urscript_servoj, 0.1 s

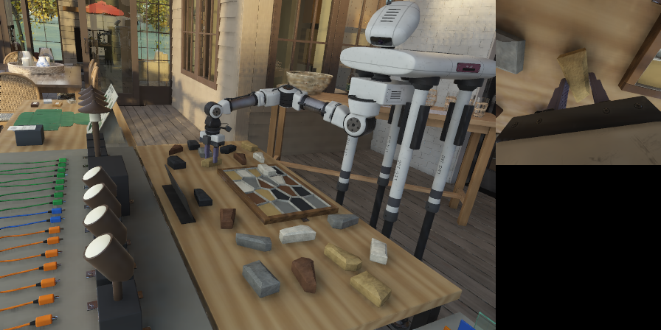R joints 67 100 -105 74 104 -78 157, 765 -324 34, 0 0 -100, -45 89 0, 39. Torso joints 585. Base. Camera 1273 1069 564, -42 -84 -35, -90 42 8
servoj([1.1762, 1.7515, -1.8358, 1.2970, 1.8208, -1.3679, 2.7418])
rq_move(166)
set_torso([0.585])
set_base([0.000, 0.000, 0.0000])

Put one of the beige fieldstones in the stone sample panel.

servoj([1.1828, 1.7892, -1.7962, 1.2982, 1.8435, -1.4156, 2.7403])
rq_move(191)
